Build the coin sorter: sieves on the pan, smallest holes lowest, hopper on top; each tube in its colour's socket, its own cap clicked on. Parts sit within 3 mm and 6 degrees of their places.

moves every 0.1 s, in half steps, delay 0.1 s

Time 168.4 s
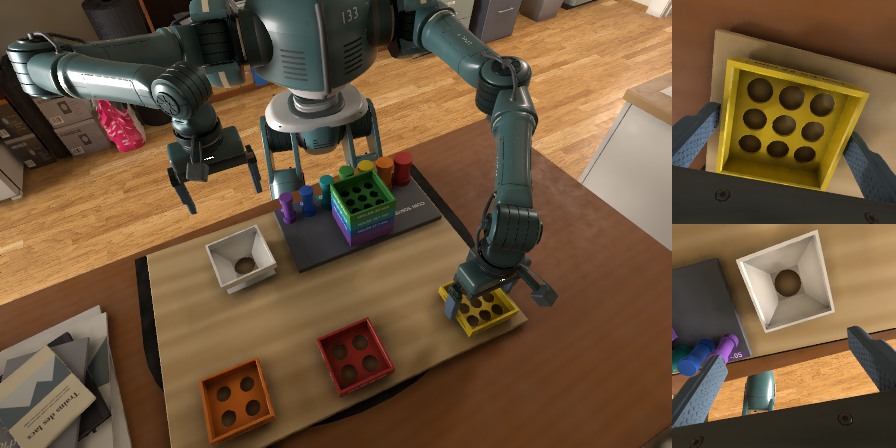C551 R441625367500600501408500461109e374576398 L557664332502600499409501460110e568599406

L500504500
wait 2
L500500500500500500460
L500500500500500500460
L500500500500500500460
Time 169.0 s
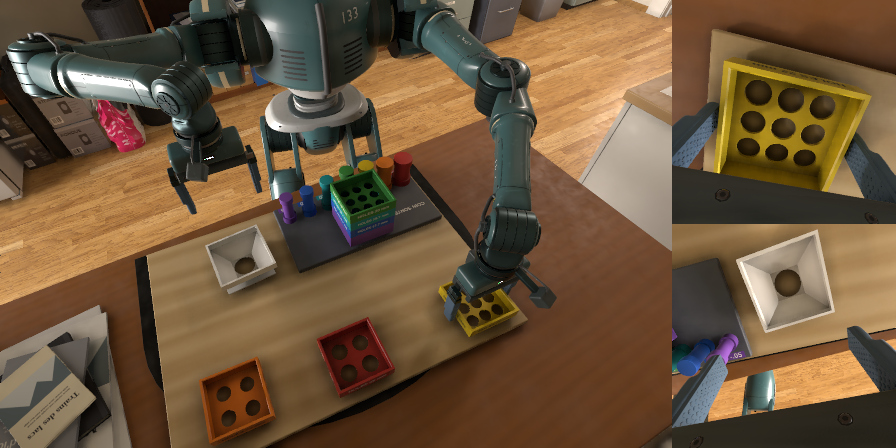C551 R441625367500600501408500461109e374576398 L557665332502600499409501460105e568599406

L500500500500500500460
L500500500500500500490
L500500500500500500490
L500494500500500500490
L497474504
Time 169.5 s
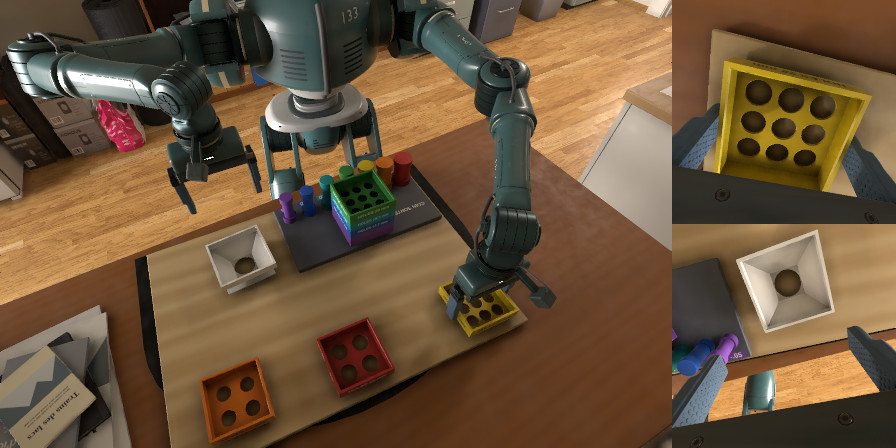C551 R441625367500600501408500461109e374576398 L557665332502600499409501460100e568599406

L493448507
L478428520
L461422538
L446428553
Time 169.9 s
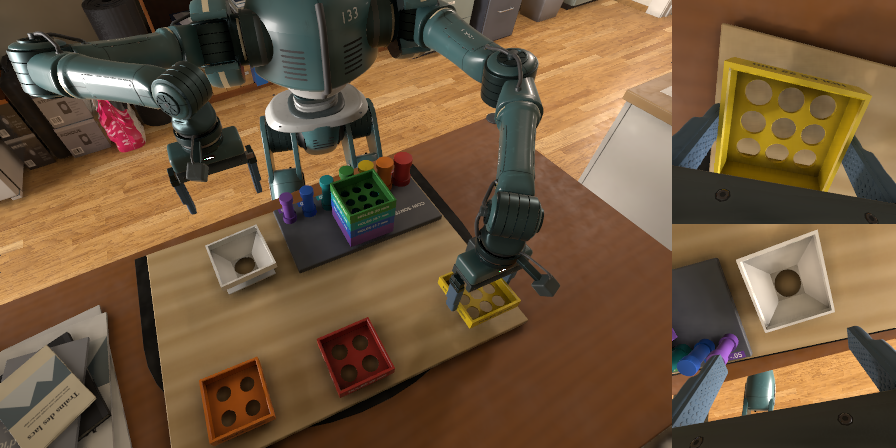C551 R441625367500600501408500461109e374576398 L554654335502600499409501459100e573592409

L436440562
L429450567
L427454568e516464515
L428458571
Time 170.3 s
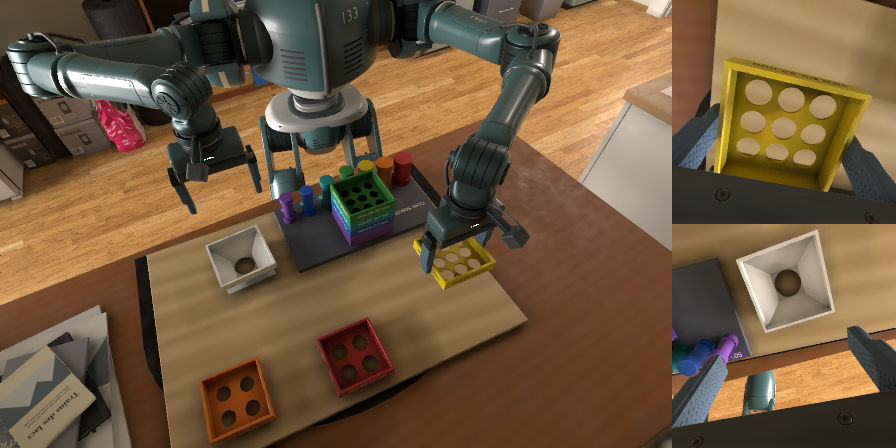C551 R441625367500600501408500461109e374576398 L543643346502600498409501460100e578586412

L428460571
L426460570
L426458570
L426460570
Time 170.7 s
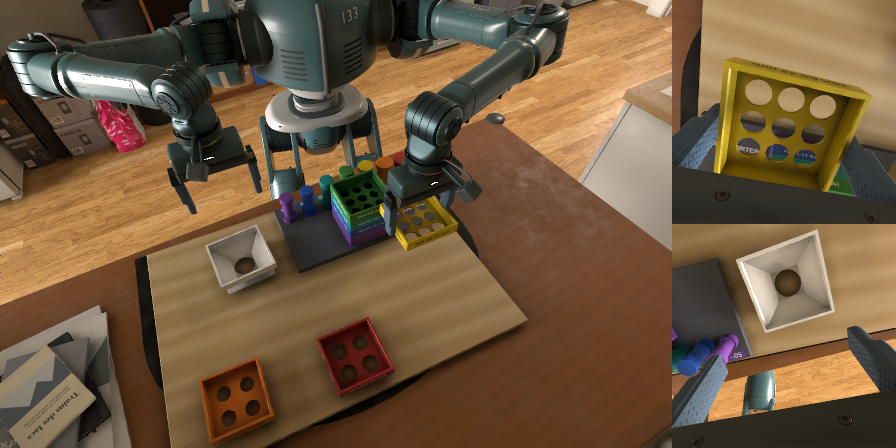C551 R441625367500600501408500461109e374576398 L526634362502600498409501459100e579578414

L427466568
L426484570
L431504565e473486489
L451530548
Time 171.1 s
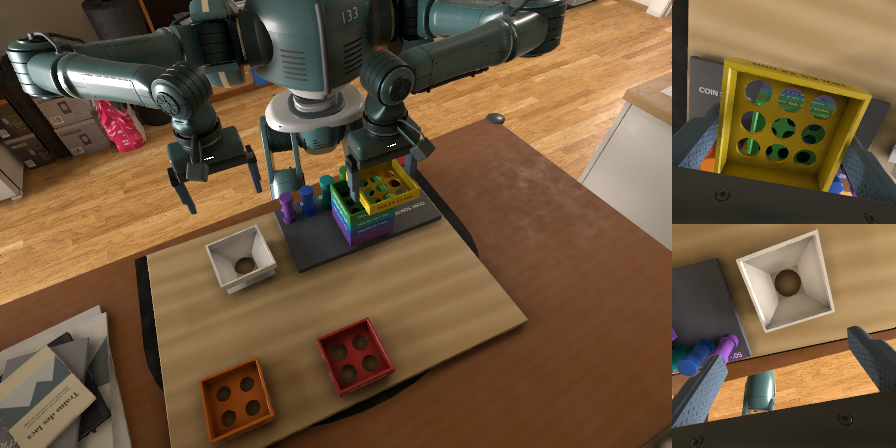C551 R441625367500600501408500461109e374576398 L512628375501600498409501459100e576575413

L473542524
L492532509
L498512502
L500502500
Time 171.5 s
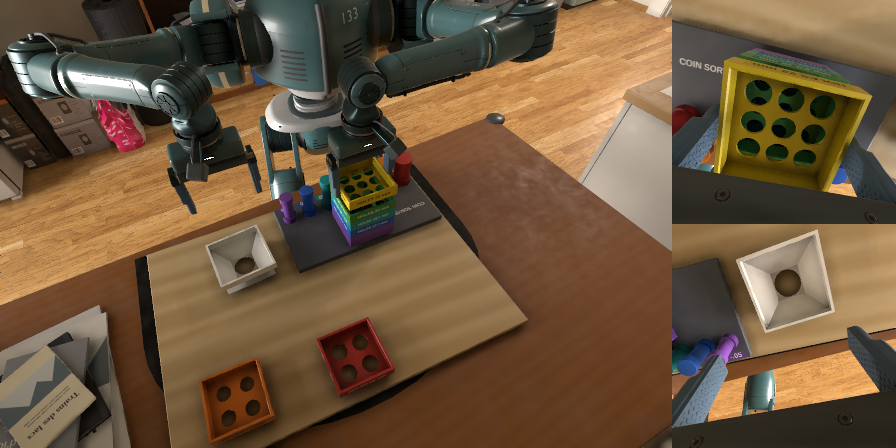C551 R442625367500600501408500461109e374576398 L505635381501600499409501459100e573576411

hold
hold
L500504500
L502510500
